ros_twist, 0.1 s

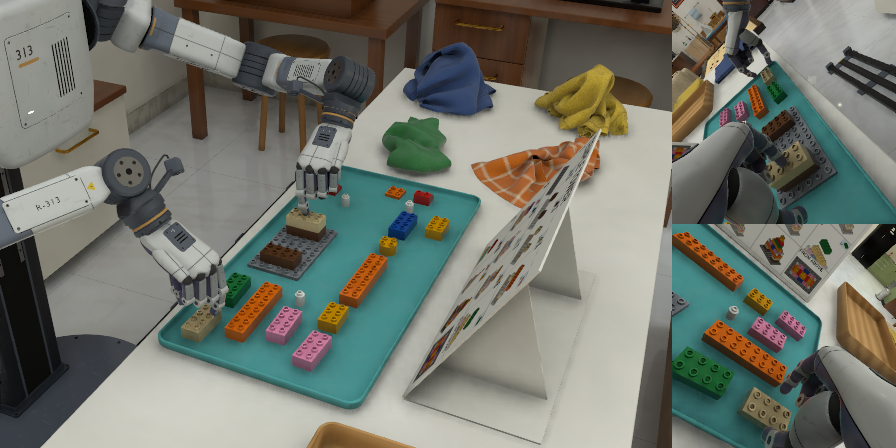R 519 -191 52, 0 0 -100, 100 -4 0, 25, tips 15 19 125, 15 74 126, 6 44 74, -10 40 66, -22 39 60. L 559 139 63, 2 -4 -100, 6 100 -4, 31, tips 15 -16 124, 15 -79 126, 7 -44 74, -10 -40 66, -22 -39 60. Camera 1073 -1005 800, -32 78 -53, 92 39 2

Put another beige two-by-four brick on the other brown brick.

right_twist: {linear: {x: -0.004, y: 0.000, z: -0.093}, angular: {x: 0.00, y: 0.00, z: 0.00}}
right_gripper: {position: 0.018}
right_thumb: {thumb_x: 0.000, thumb_y: 0.033, thumb_z: 0.001}
right_index: {index_x: 0.001, index_y: -0.031, index_z: 0.000}
right_middle: {middle_x: 0.000, middle_y: 0.000, middle_z: 0.000}
right_ring: {ring_x: 0.000, ring_y: 0.000, ring_z: 0.000}
right_little: {little_x: 0.000, little_y: 0.000, little_z: 0.000}
left_twist: {linear: {x: 0.000, y: -0.007, z: 0.060}, angular: {x: 0.00, y: 0.00, z: 0.00}}
left_gripper: {position: 0.030}
left_thumb: {thumb_x: 0.000, thumb_y: 0.000, thumb_z: 0.000}
left_index: {index_x: 0.000, index_y: 0.000, index_z: 0.000}
left_middle: {middle_x: 0.000, middle_y: 0.000, middle_z: 0.000}
left_ring: {ring_x: 0.000, ring_y: 0.000, ring_z: 0.000}
left_little: {little_x: 0.000, little_y: 0.000, little_z: 0.000}
